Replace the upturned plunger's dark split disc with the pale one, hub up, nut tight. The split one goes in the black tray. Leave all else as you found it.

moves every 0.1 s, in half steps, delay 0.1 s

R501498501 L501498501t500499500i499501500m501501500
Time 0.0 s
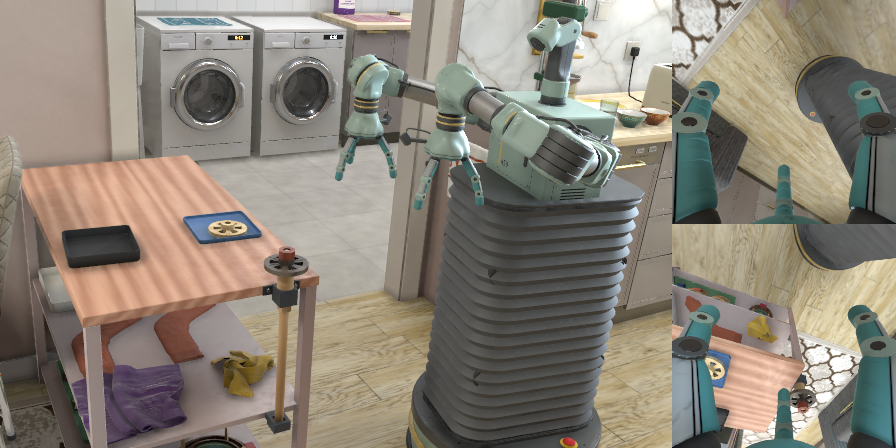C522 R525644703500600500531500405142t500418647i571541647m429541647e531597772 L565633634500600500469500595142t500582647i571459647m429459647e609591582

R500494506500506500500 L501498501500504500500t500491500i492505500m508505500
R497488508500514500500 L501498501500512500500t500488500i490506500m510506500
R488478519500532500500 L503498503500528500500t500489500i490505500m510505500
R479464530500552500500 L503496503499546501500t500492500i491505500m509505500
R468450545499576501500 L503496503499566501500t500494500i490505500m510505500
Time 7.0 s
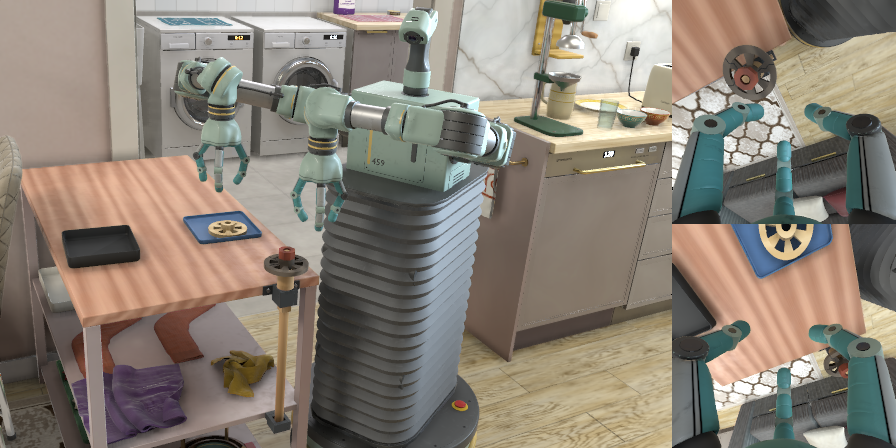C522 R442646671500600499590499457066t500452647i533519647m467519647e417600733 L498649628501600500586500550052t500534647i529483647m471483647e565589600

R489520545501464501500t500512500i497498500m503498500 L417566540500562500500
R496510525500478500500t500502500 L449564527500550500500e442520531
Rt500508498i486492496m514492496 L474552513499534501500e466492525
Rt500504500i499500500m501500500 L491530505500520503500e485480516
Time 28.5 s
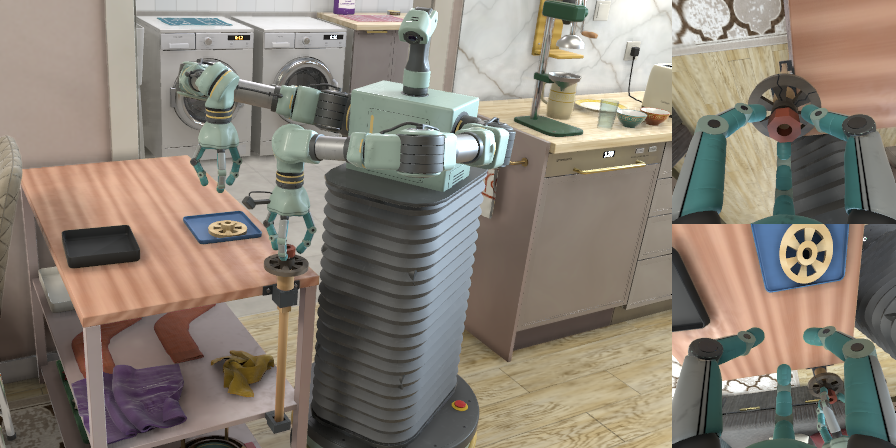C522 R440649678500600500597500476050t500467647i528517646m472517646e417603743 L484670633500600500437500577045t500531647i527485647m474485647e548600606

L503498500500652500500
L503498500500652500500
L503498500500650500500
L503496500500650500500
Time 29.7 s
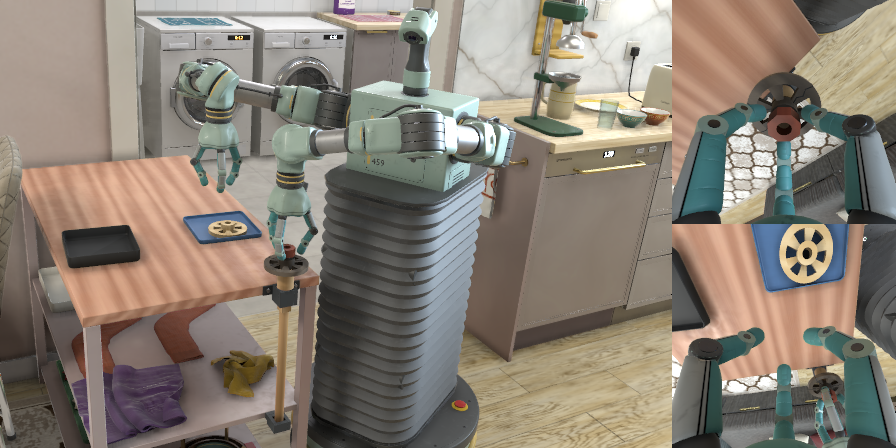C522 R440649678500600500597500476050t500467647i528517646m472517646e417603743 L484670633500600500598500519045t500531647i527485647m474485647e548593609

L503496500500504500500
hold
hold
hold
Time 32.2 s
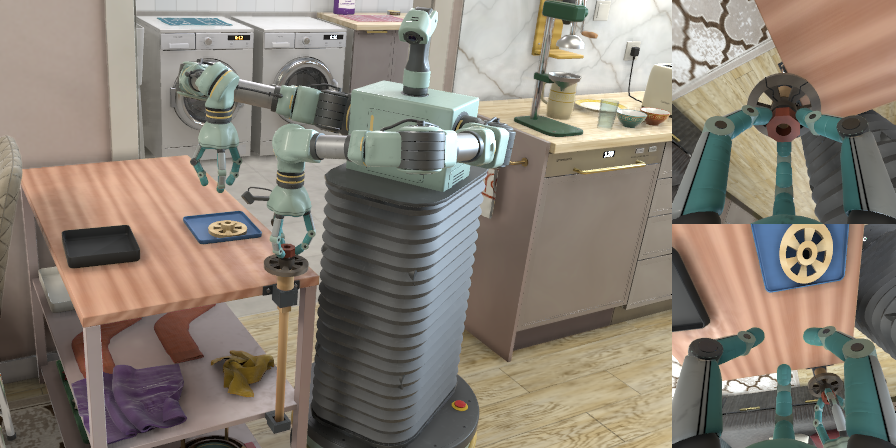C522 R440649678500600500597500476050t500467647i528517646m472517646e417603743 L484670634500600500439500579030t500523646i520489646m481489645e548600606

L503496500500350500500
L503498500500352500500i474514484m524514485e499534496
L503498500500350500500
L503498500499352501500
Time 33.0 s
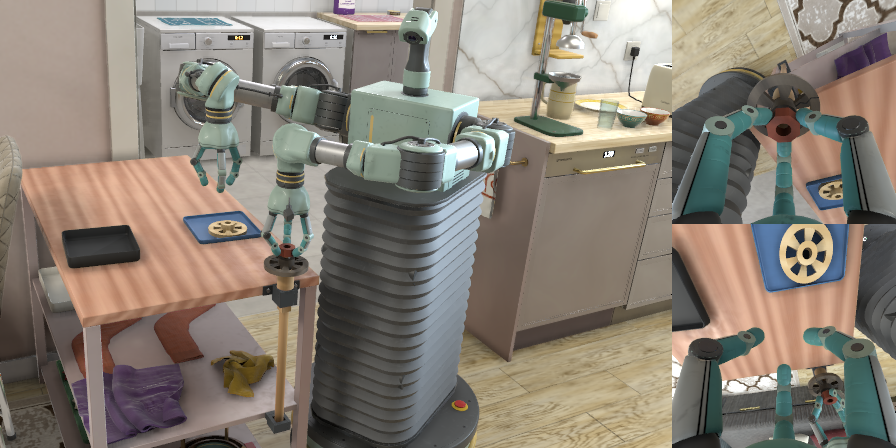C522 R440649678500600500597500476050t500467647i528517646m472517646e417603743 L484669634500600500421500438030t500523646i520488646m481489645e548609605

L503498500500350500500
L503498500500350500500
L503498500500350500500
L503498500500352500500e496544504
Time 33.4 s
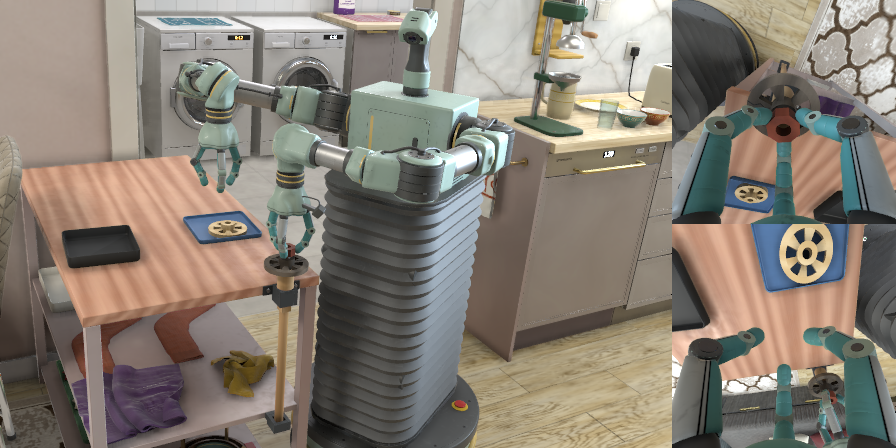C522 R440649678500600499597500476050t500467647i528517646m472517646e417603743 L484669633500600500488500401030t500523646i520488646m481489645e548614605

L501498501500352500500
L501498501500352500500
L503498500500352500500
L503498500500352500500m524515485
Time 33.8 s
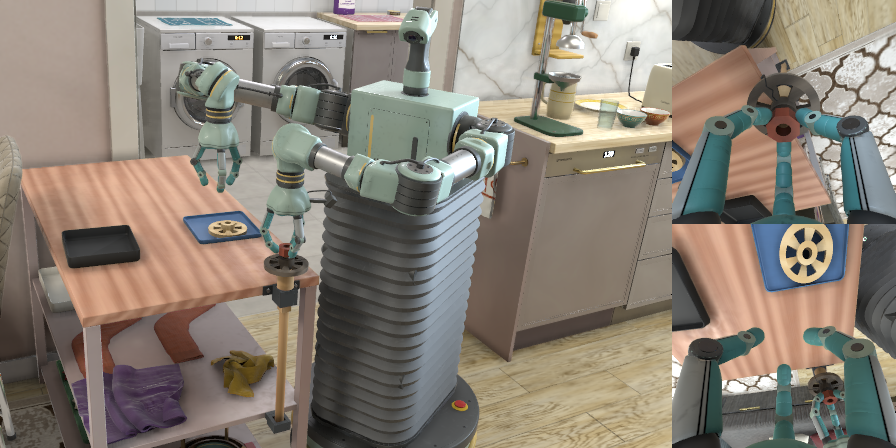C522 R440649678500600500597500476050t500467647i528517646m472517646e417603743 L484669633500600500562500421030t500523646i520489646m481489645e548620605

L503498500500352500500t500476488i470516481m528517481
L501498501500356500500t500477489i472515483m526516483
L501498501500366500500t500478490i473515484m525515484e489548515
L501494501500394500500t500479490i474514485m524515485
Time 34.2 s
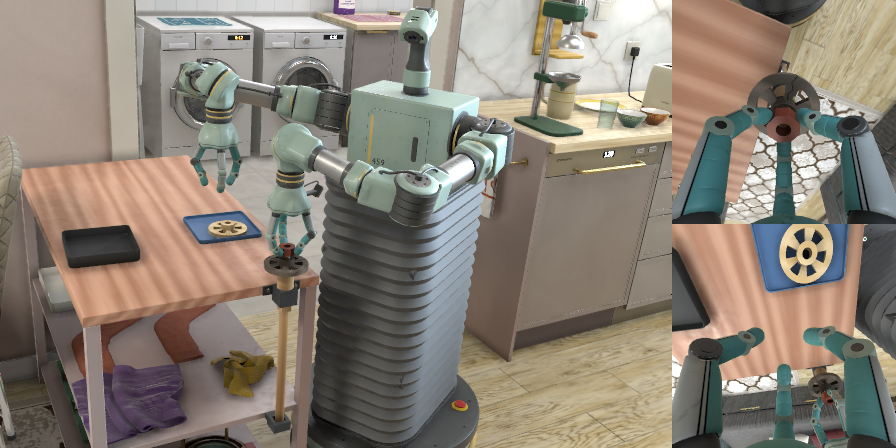C522 R440649678500600500597500476050t500467647i528517646m472517646e417603743 L484669633500600500599500488030t500523646i520488646m481489645e547626606

L503490500500434500500t500476488i471517481m528516481
L503486500t500473486i468518478m531518478
Lt500478489i474515484m525514484
Lt500479490i475514485m524514485
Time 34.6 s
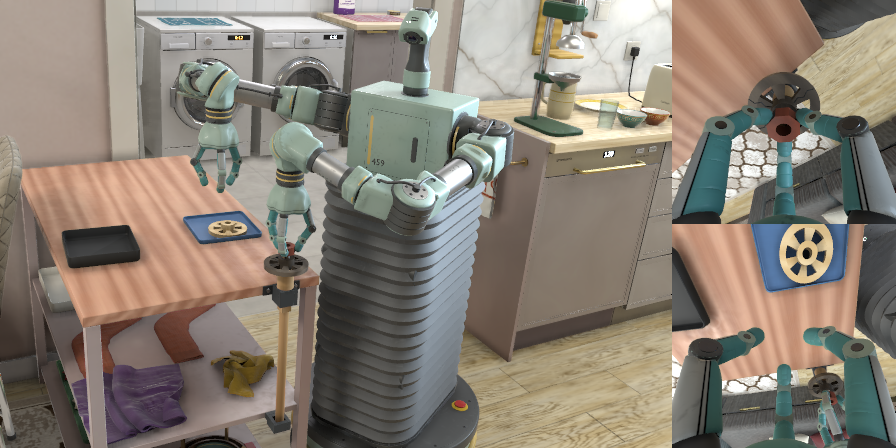C522 R440649678500600500597500476050t500467647i528517646m472517646e417603743 L484668633500600500595500533030t500523646i520489646m481489645e546631608

Lt500480490
hold
hold
R509498495 L504484502e497500503
R516498488 L506470500e497486500
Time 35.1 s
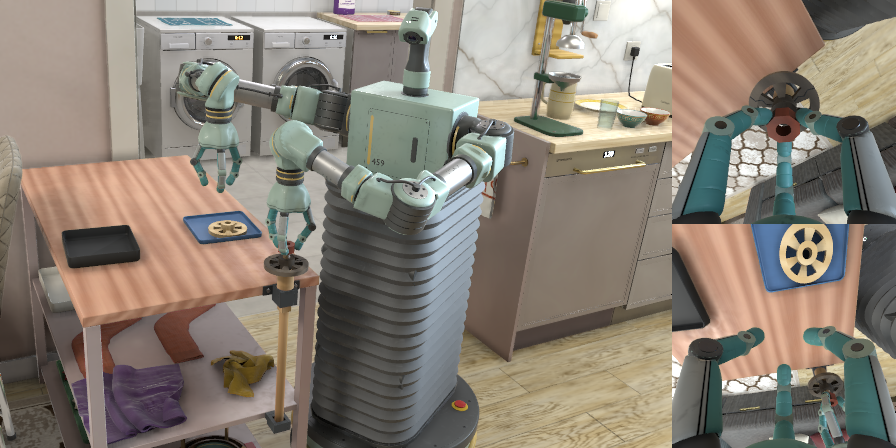C522 R440649678500600500597500476050t500467647i528517646m472517646e417603743 L484668633500600500594500534030t500523646i520488646m481489645e546630608

R530500473 L526452493500504500500e513468485
R544502460 L550442484500506500500e534456469
R562504441 L589450470500508500500
R579504426500498500500 L619466462500510500500
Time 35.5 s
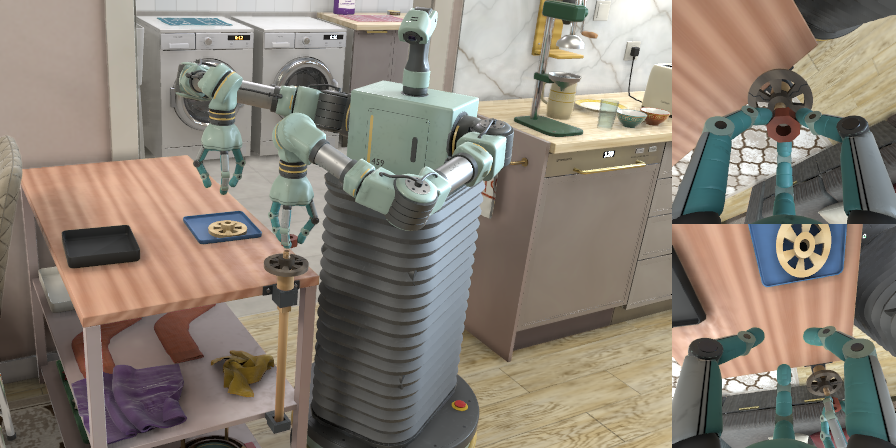C522 R443650674500600499597500476050t500467647i528517646m472517646e417602738 L486662633500600500595500533030t500523646i520488646m481489645e547627606

R591506412 L638482456500512500500
R599506404500498500500 L647490453500512500500t500478489i473516483m526515483
R602508402500498500500 L648494452500512500500t500475487i470518480m529517480
R604508400 L647494453500510500500t500472485i467519476m532519476
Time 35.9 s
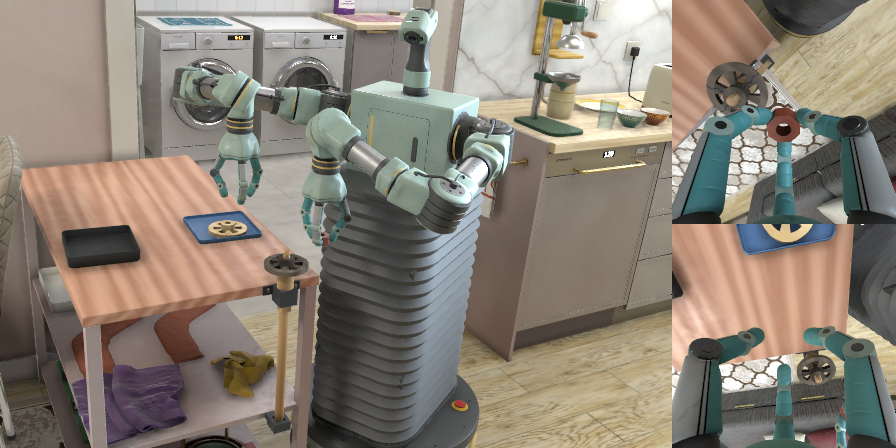C522 R455651662500600500597500477050t500467647i528517646m472517646e418602720 L505658626500600500596500527030t500523646i520488646m481489645e564625597

R604508400500498500500 L641496456500510497500t500471483i466520474m534519474
R604510400 L629496461500510497500t500476488i471517481m528516481
R599522404 L603496468t500480490i476514485m524514485
R593540412499498499500 L575496478500506500500i475515485
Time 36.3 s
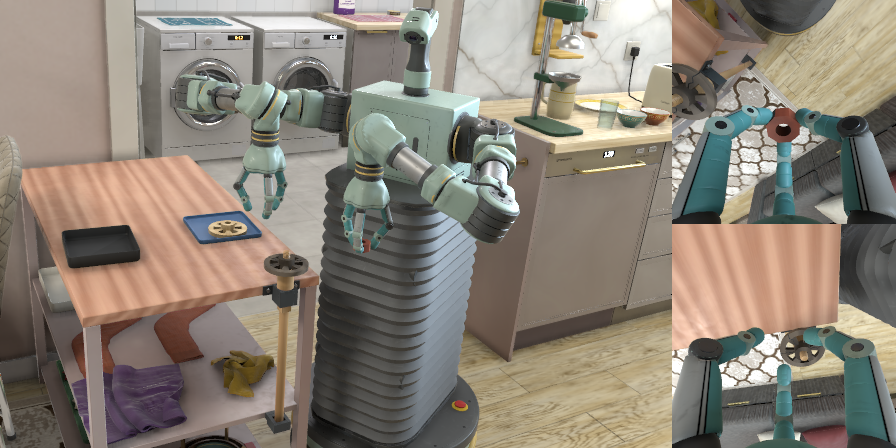C522 R471652646500600500598500478050t500467647i528517646m472517646e425602698 L527658619500600500598500522030t500523645i520489646m481489645e585625591

R571570433 L543496488m525515484
R547592457497498500500 Lt500479490i474515484
R524598478
R510588493
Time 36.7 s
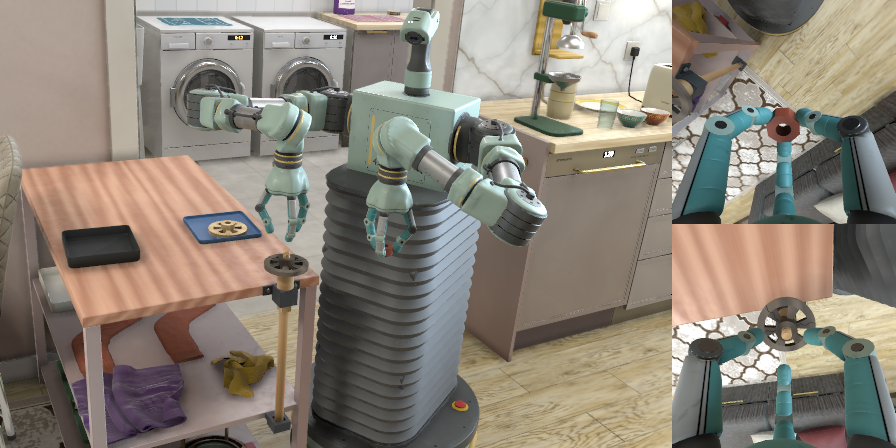C522 R483661634500600500598500479050t500467647i528517646m472517646e433608683 L536658616499600500598501519030t500523646i520489646m481489645e595625589

R503566500
R501544501
R501524501500500500500
hold
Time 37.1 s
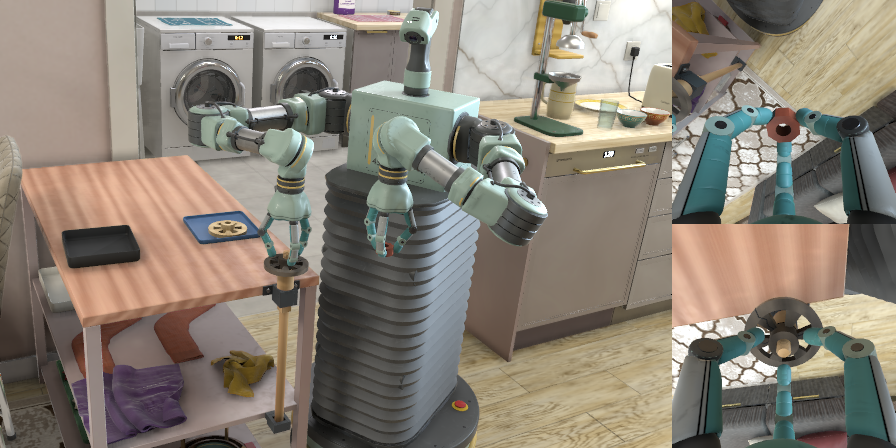C522 R484673633500600500598500479050t500467647i528517646m472517646e434616682 L536658616500600500598500519030t500523646i520489646m481489645e595625589

hold
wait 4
R500498503 L500498503
R498498504 L498500504
hold
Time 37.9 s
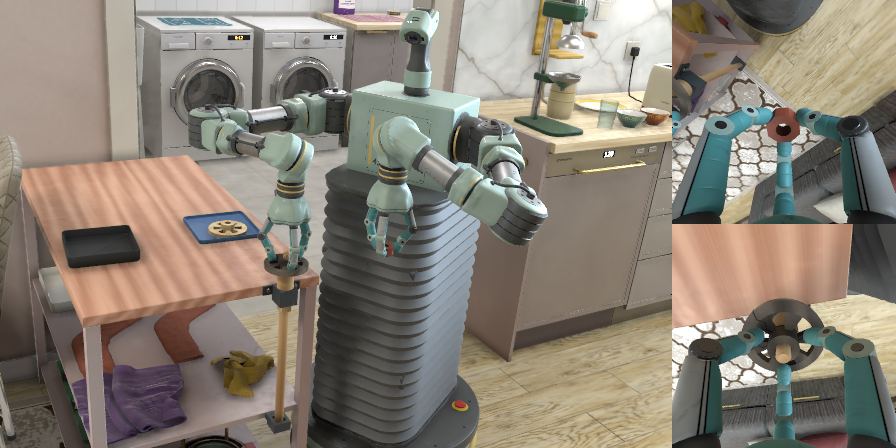C522 R484675633500600500598500479050t500467647i528517646m472517646e434617682 L536658616500600500598500519030t500523646i520489646m481489645e595625589

hold
hold
hold
Rt500509500i493496500m507496500
Rt500512500i490494500m510494500
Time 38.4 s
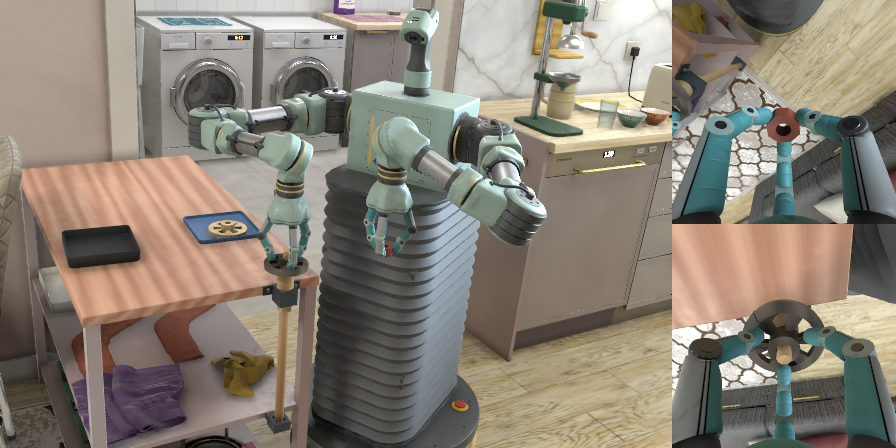C522 R484675633500600500598500479050t500467647i528517646m472517646e434617682 L536658616500600500598500519030t500523646i520489646m481489645e595625589

Rt500509500i493496500m507496500
Rt500507498i491495497m509495497
Rt500511494i485491492m514492492
Rt500516491i479487488m520488488
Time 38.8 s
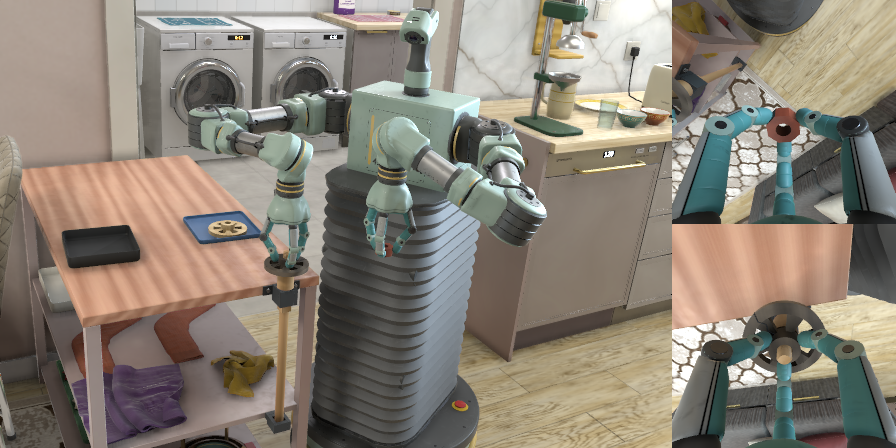C522 R484675633500600500598500479033t500476647i522513647m479512647e434617682 L536658616500600500598500519030t500523646i520489646m481489645e595625589

R501494501t500513494i484490491m515491492 L501496501
R501486501t500510496i487492494m511493495
R501474501
R501462504
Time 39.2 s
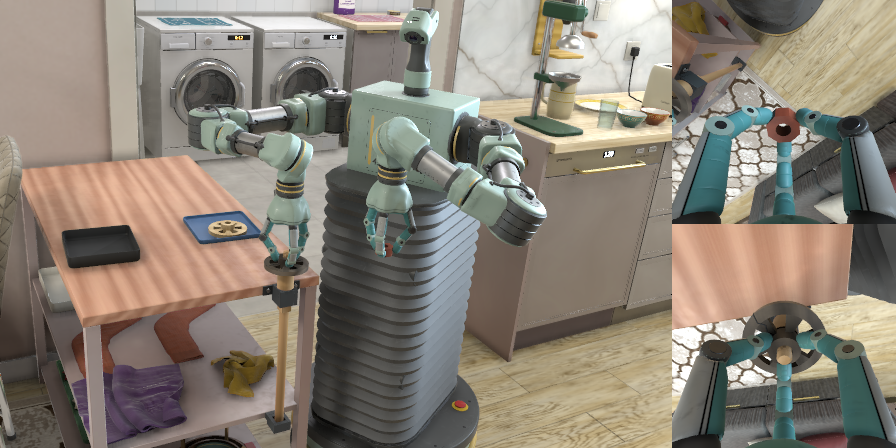C522 R484675633500600500598500479030t500477646i520512646m481511645e434617682 L536658616500600500598500519030t500523646i520489646m481489645e595625589

R501450504t500510496
R501444504
R501448504t500512495i485491493m514492494
R500458503t500513494i483490491m516491492
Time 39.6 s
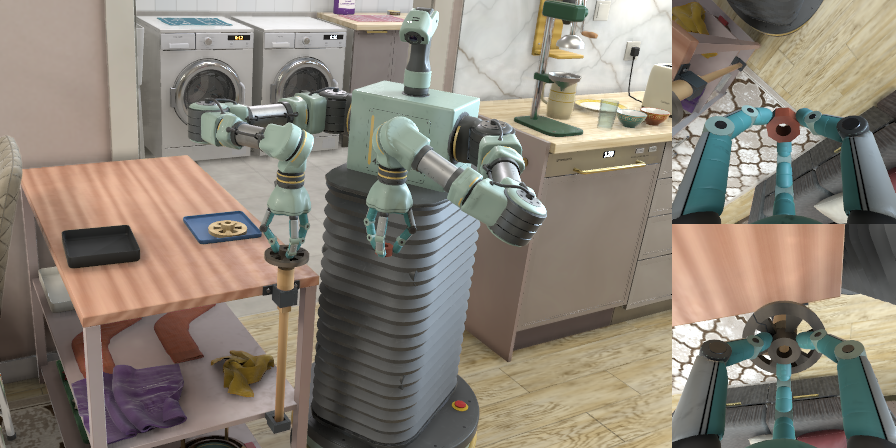C522 R484669634500600500598500479030t500477646i520512646m480511645e434613682 L536658616500600500598500519030t500523646i520489646m481489645e595625589

R500470503t500515493i481489490m518490491
hold
R501490501
hold
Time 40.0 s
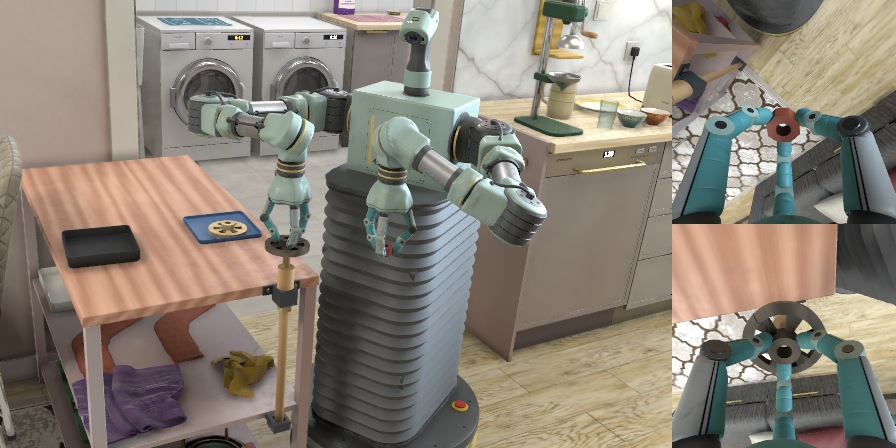C522 R484663634500600500598500479030t500477645i520512645m481511645e434609683 L536658616500600500598500519030t500523646i520489646m481489645e595625589

hold
R490494507
R474492510
R444488519
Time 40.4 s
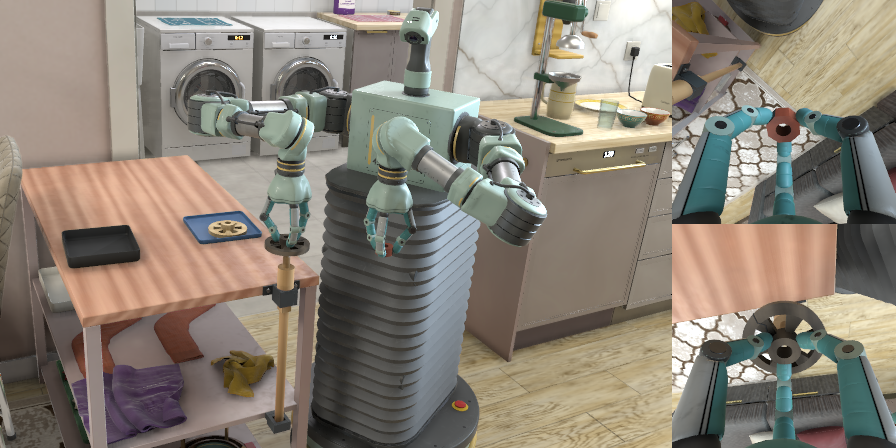C522 R483663634500600500598500479030t500477645i520512645m481511645e434609683 L536658616500600500598500519030t500523646i520489646m481489645e595625589

R417484527
R389486536
R372490541
R363498543
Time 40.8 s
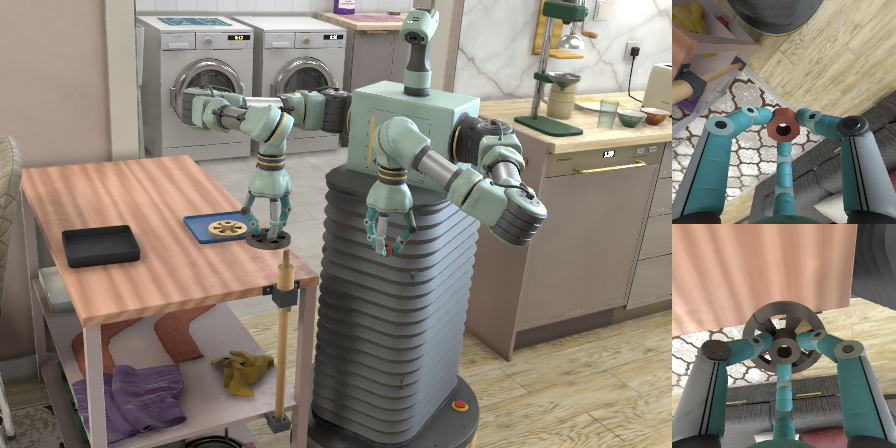C522 R468661638500600500598500479030t500477645i520512645m481511645e426607695 L536658616500600500598500519030t500523646i520489646m481489645e595625589

R359504544
R359510544
R359514544
R360516546 L501498501
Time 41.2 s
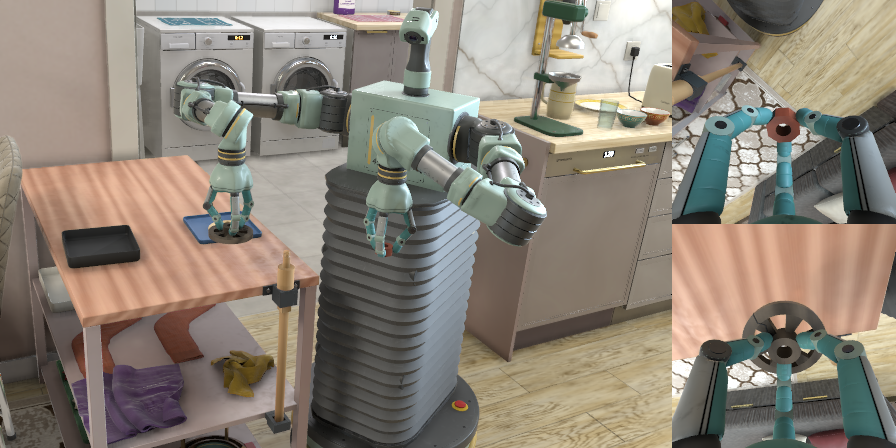C522 R449663644500600500598500479030t500477645i520512645m481511645e421607707 L536658616500600500598500519030t500523646i520489646m481489645e595625589

R360518546
R360518546
R359520544
R359518544i482488490
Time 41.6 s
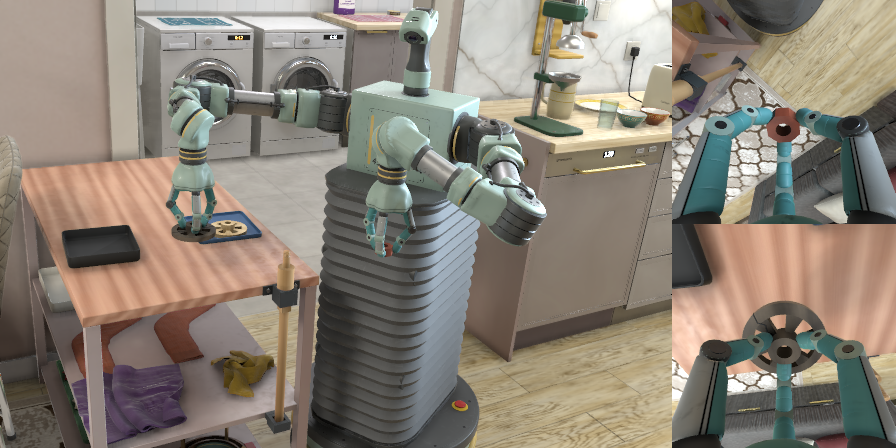C522 R427666650501600500598499479030t500477645i520512645m481511645e418608719 L536658616500600500598500519030t500523646i520489646m481489645e595625589

R359520544 Lm526515483
R360520546
R362522544
R362526544
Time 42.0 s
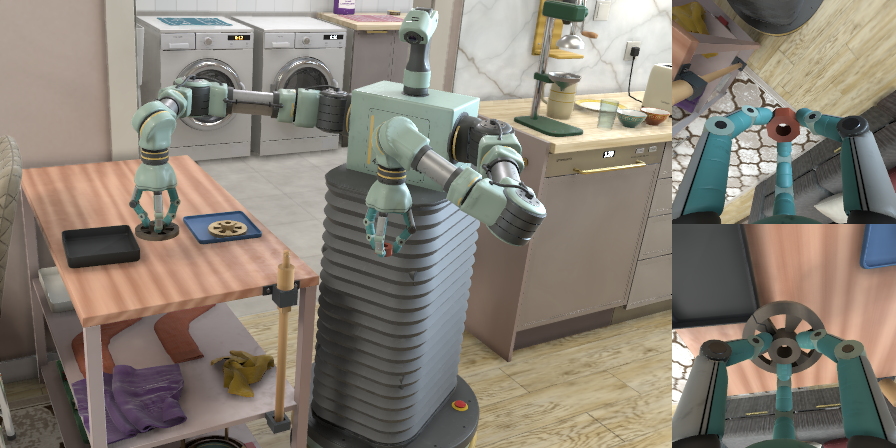C522 R405669657501600500598499479030t500477645i521511645m481511645e416610726 L536658616500600500598500519030t500523646i520489646m481489645e595625589

R365528542
R372530541
R385530537
R411524530
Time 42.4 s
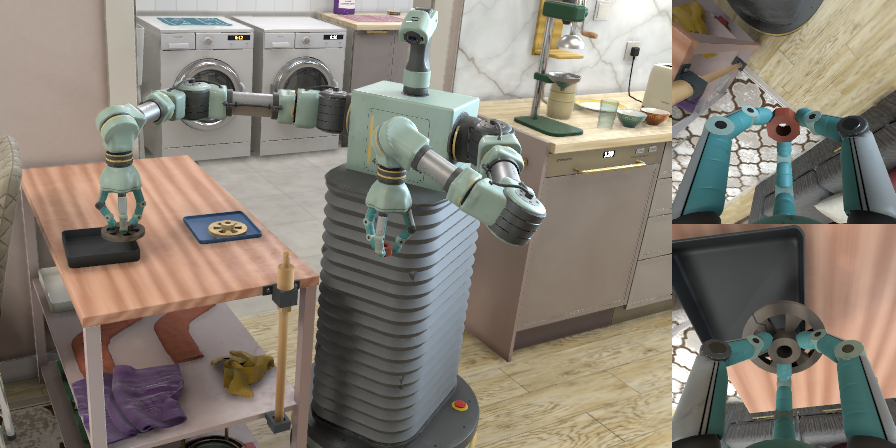C522 R384674663501600500598499479030t500477645i521511645m481511645e416612726 L536658616500600500598500519030t500523646i520489646m481489645e595625589

R439516523
R468508513
R485502508
hold
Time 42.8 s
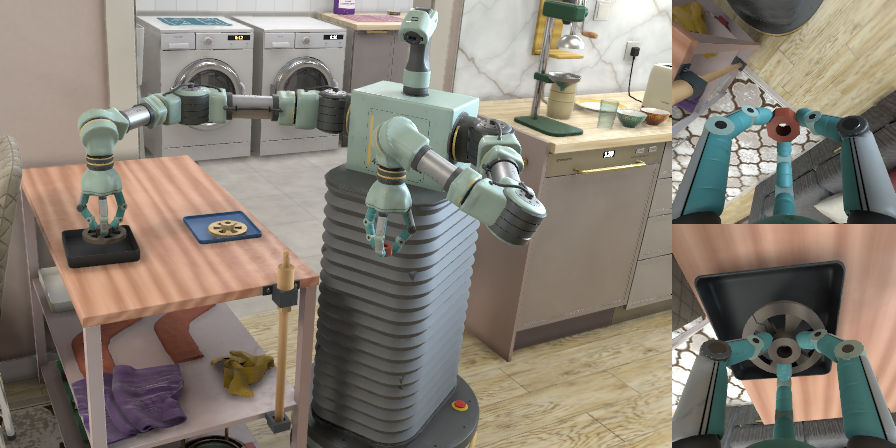C522 R374678666500600500598500479030t500477645i521511645m481511645e417614722 L536658616500600500598500519030t500523646i520489646m481489645e595625589

hold
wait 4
R506494500
R507494499
hold
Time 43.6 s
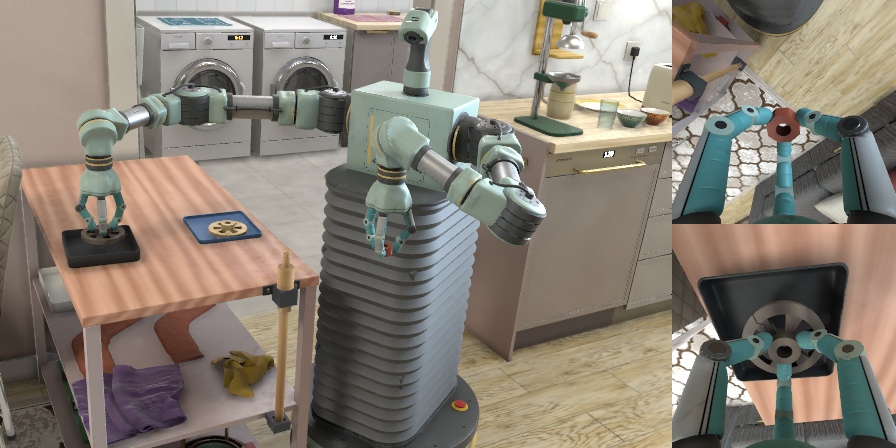C522 R373678666500600500598500479030t500477645i521511645m481511645e417614722 L536658616500600500598500519030t500523646i520489646m481489645e595625589

Rt500514494i481488490m516489491
hold
hold
R501498501
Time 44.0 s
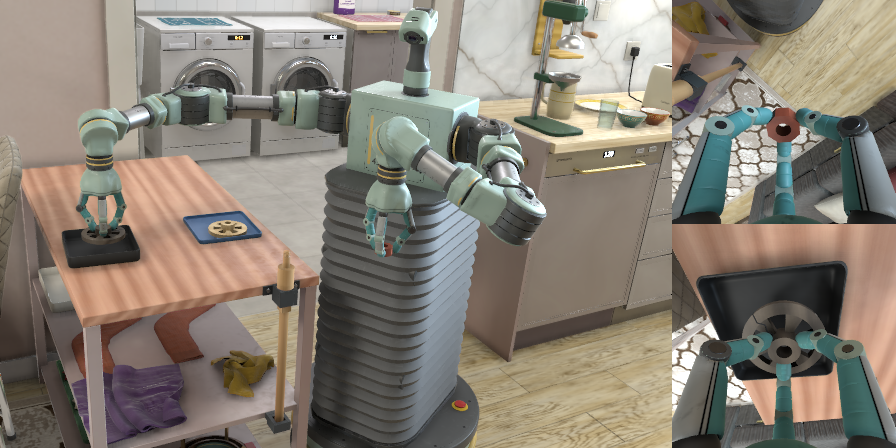C522 R373678666500600500598500479030t500477646i520511645m481511645e417614722 L536658616500600500598500519030t500523646i520489646m481489645e595625589

R501502501
R501506501
R504510502
R504510502
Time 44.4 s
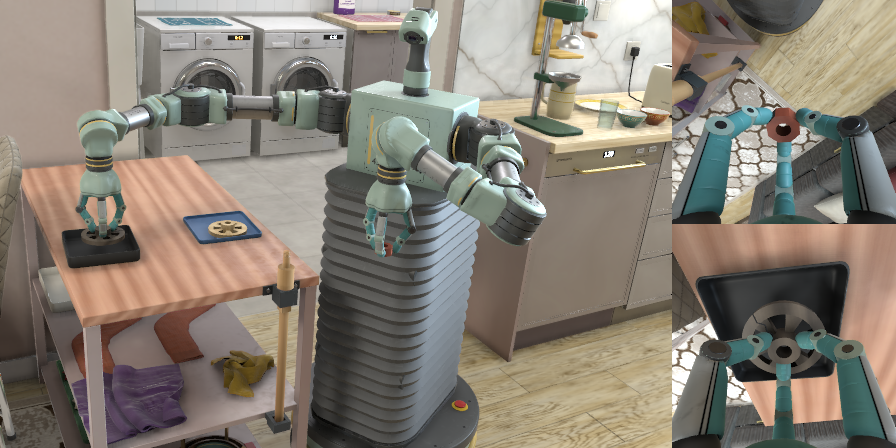C522 R373679666500600500598500479030t500477646i520511645m481511645e417614722 L536658616500600500598500519030t500523646i520489646m481489645e595625589

R504512502
R504510502
R504512502
R503510500
